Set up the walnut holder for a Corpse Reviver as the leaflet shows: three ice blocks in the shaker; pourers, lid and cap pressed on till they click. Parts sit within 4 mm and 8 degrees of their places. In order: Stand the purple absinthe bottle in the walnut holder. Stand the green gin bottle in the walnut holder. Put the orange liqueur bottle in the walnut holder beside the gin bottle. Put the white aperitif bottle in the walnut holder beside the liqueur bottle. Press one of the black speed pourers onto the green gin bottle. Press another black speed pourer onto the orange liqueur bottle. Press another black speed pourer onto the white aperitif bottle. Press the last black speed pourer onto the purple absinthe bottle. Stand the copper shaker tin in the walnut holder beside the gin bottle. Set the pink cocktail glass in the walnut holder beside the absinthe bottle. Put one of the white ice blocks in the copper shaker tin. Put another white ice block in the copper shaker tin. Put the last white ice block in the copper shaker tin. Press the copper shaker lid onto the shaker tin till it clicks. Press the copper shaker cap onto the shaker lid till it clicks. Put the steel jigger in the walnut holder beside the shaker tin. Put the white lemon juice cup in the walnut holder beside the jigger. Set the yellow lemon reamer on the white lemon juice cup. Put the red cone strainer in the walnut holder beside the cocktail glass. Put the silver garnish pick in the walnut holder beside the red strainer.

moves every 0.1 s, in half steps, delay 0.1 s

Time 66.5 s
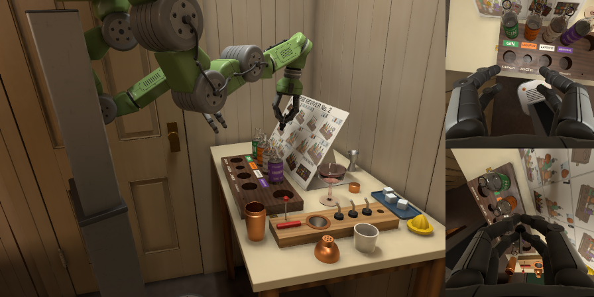C521 R547577514479598500598521495000t518495646i518508646m482510647r482492647e511519454 L490580512541591510523500403064t518540646i518460646m482461646r482540646e395550483

R425504599501466506500
R431510588502478504500
R449510567502490501500
R465508544503496500500
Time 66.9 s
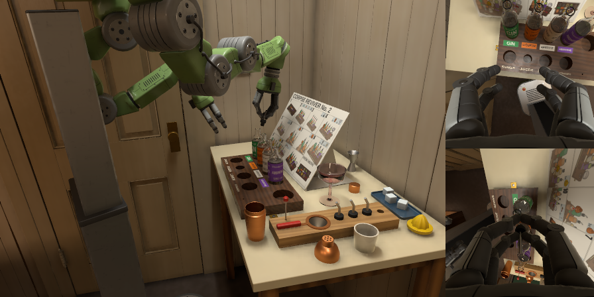C521 R533579533476597495596524513000t518495646i518508646m482510647r482492647e508514469 L489580513541591510523500403064t518540646i518460646m482461646r482540646e395550483

R482504519
hold
hold
hold
